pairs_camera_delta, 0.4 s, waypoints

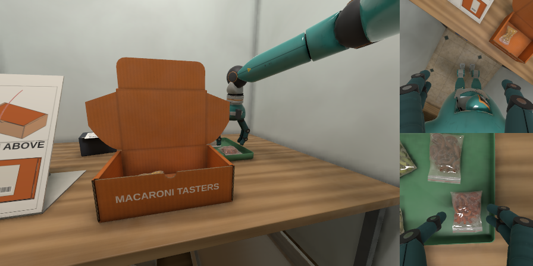R 118 31 616, -4 93 35, 97 -5 24, 74, tips 0 -46 146, 12 45 147, -12 44 146. L -202 -174 25, 0 98 20, 72 -14 68, 126, tips 0 75 145, 12 -74 147, -12 -74 147. Base. Head -44 11. Camera 205, 0 -98 -20

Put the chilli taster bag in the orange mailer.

R: position x=+0 y=+29 z=+6 rotation rx=+0.1 ry=+0.0 rz=+0.0 grip=+1 thumb thumb_x=+0 thumb_y=+0 thumb_z=+0 index index_x=+0 index_y=-1 index_z=+0 middle middle_x=+0 middle_y=+0 middle_z=+0 | base forward=+0 left=+0 turn_left=+0.0 | head pan=+0.1 tilt=+0.0
